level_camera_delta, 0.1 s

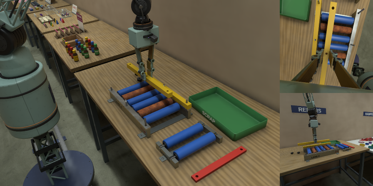R -20 560 1048, -2 100 -1, -87 -2 -50, 23. Base. Camera 715, -5 54 84, 100 10 0

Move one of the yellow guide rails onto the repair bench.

R534506538502500498477 B500500500
